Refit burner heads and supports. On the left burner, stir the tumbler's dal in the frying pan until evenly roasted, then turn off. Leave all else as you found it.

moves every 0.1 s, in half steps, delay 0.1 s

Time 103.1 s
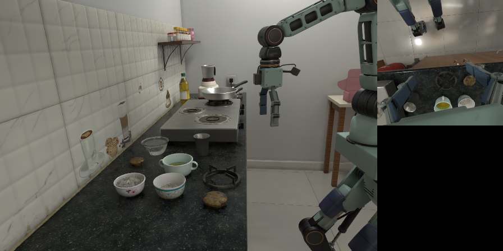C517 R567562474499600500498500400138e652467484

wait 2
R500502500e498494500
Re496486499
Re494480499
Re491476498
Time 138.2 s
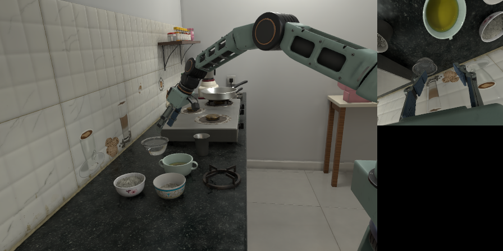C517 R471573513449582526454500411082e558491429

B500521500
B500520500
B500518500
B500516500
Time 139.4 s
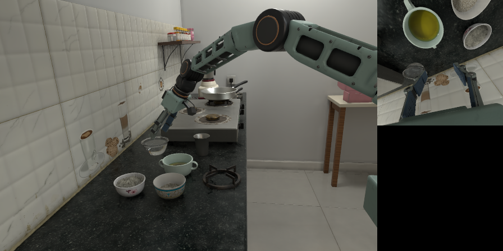C517 R467573497449582526454500411082e554491412

hold
R484500472500496500460
R466500443499490498460
R451498421498486496460
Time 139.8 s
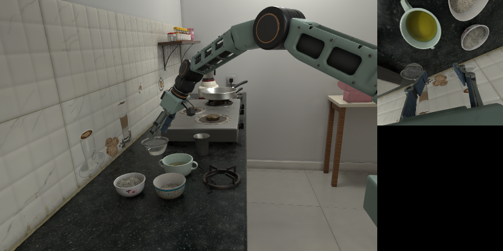C517 R465573493448582525456500410075e554490411

R445498412498484496466
R445500406499484498500
R442498405499484498500
R444500406498482496500
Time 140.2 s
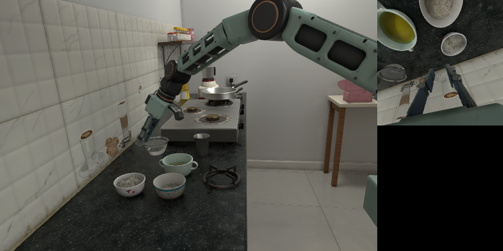C517 R454573474448583518467500406035e549484404

R442500405498482496500
R444502406498484496500
R444500406499484498500
R446500405499482498500
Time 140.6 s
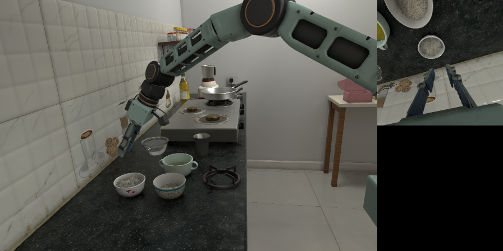C517 R441573453448585511479500402035e544482397

R447498403498482496500
R449498402498484496500
R453500400499484498500
R457500399499482498500
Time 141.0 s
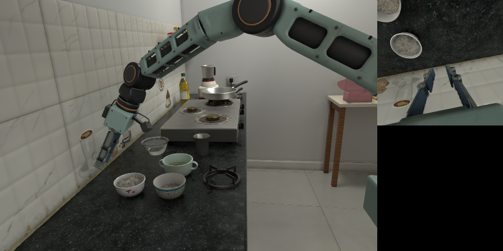C517 R430572432449586504492500400035e538481389

R460500397500482496500
R465500398500482496500
R469500396499482498500
R472500393499482498500
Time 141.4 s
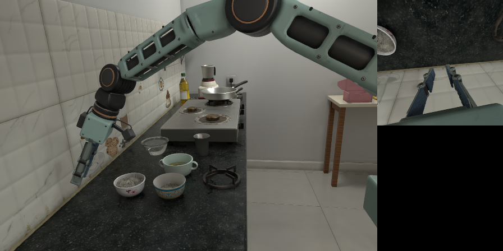C517 R422573410451587498505501400035e533481381

R473500392500484496500
R478500392500484496500
R482500391499482498500
R487500393499482498500
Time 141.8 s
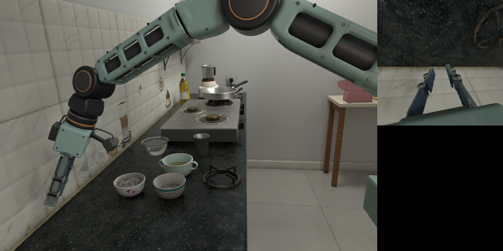C517 R416573386454588492518501402035e529481372

R489500392501482497500
R492500389500482496500
R494498390500484496500
R495498392501484497500
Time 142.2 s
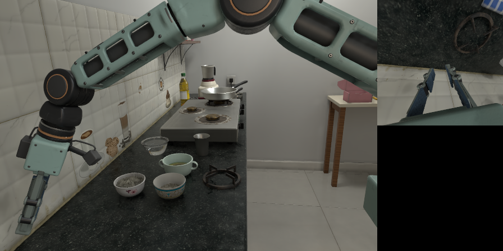C517 R414572362457589487531500405035e527480363

R497500391501482497500
R497502391499482498500
R496504394499484498500
R496516394501484497500
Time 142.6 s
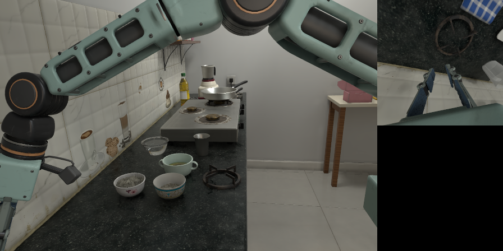C517 R414573339461590482542500409035e524480354

R497534398501484497500
R497562419499488498500
R497582441499490498500
R498586468
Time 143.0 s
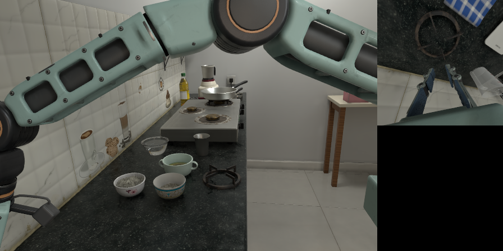C517 R413582319465591479551500414035e520487345

R500572485500498500500
R501540497
R500512500
hold
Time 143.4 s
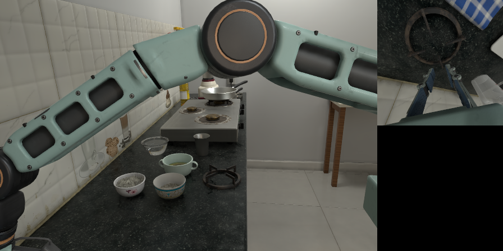C517 R413595316466591478553500415035e516495343

hold
R502520499500498500500
R506538498500496500500
R506546498
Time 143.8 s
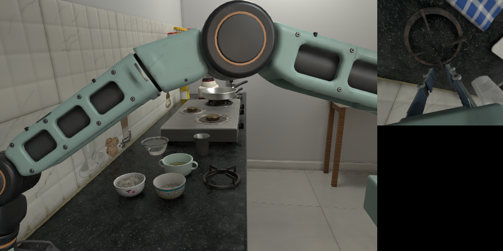C517 R413598315466591478554500416035e516496343

R504542498500498500500
R502538499
R500532500
R500518500
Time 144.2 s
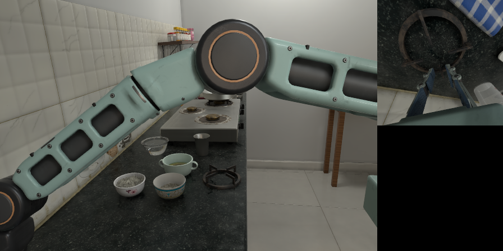C517 R414606315466591478555500417035e514501343

hold
hold
R500498500500500500465
hold
hold
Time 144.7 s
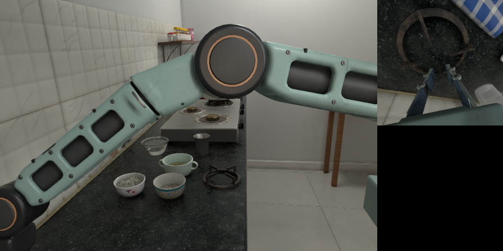C517 R414608315466591478555500417033e514502344

hold
hold
hold
hold
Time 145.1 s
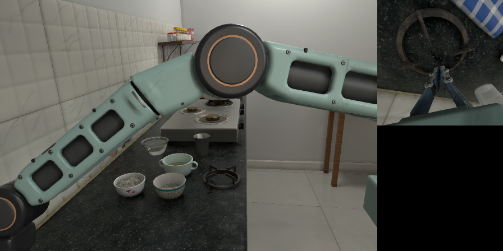C517 R414608315466591478555500417005e514502343

hold
hold
hold
R500478500
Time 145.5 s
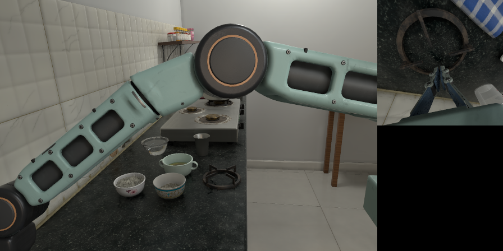C517 R414608315466591478555500417004e514502343

R500454500
R498426501
R500412500e518452491
R500402500
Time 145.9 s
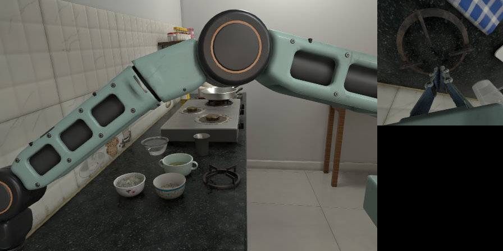C517 R414600315466591477555500416004e516497344

R502402499
R500406500
R498408501
R500424500
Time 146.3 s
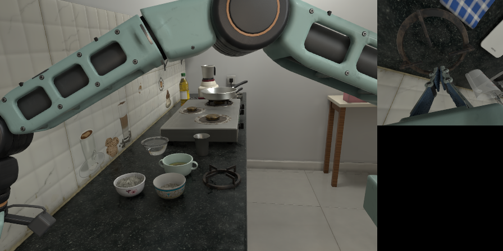C517 R414579315466591477555500417004e520487342

R500442500
R500470500
R500488500
hold
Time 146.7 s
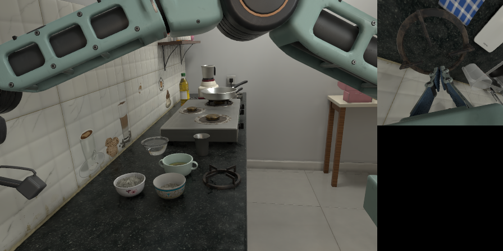C517 R414566315466591477555500417004e522482342

hold
hold
hold
B500498500
B500496500
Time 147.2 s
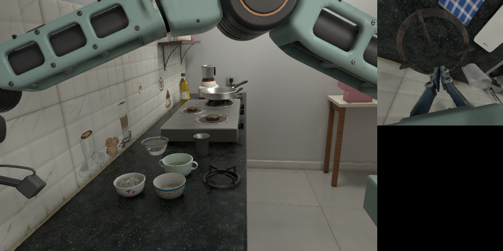C517 R414566315466591477555500417004e523482342

B500494500
B500493500
B500492500
B500491500
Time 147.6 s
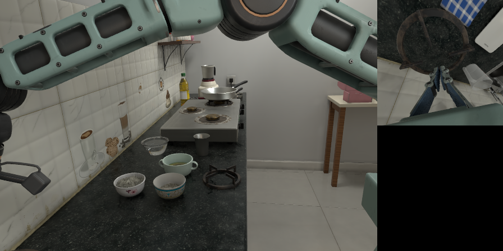C517 R414566318466591477555500417004e523482345

B500489500
B500487500
B500486500
B500484500
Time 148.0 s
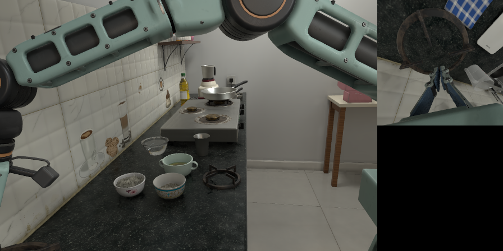C517 R415566323466591477555500417004e524482349

B500483500
B500482500
B500480500
B500479500
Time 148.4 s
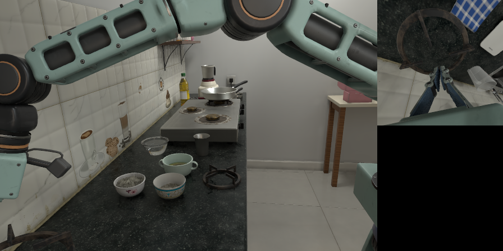C517 R417566330466591477555500417004e525482356

B500478500
B500477500
B500475500
B500474500
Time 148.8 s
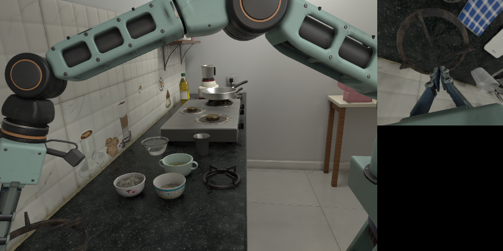C517 R419566340466591477555500417004e528482365

B500472500
B500472500
B500471500
B500470499
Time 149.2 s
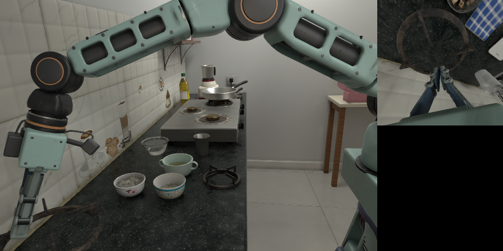C517 R422566351466591477555500417004e530482377

B500468499
B500467500
B500466500
B500466500
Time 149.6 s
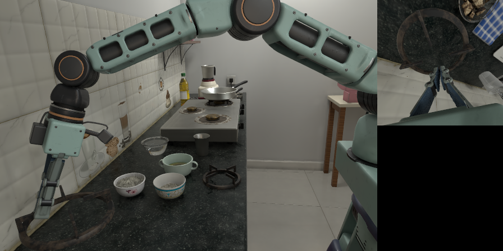C517 R425566365466591477555500417004e533482390

B500465500
B500464500
B500463500
B500463500
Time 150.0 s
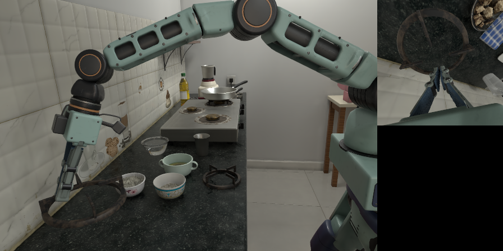C517 R428566380466591477555500416004e536482405

B500462500
B500461500
B500460500
B500459500
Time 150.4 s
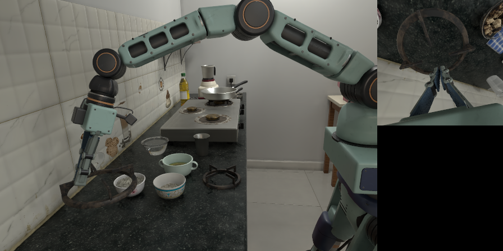C517 R431566396466591477555500416004e540482421

B500460500
B500460500
B500459500
B500459499
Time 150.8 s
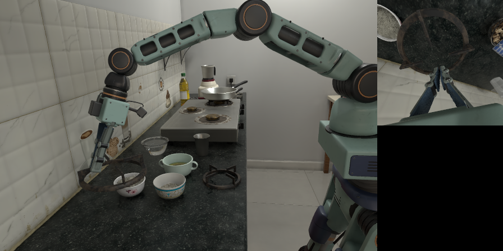C517 R435566413466591477555500416004e543482438

B500459499
B500459500
B500459500
B500458500
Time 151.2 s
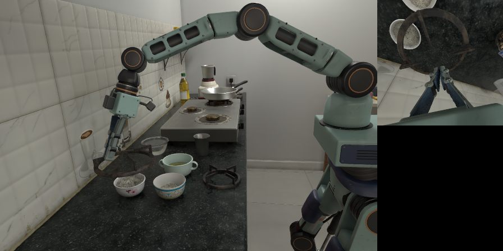C517 R439566431466591477555500416004e547482456

B500458500
B500458500
B500458500
B500459500
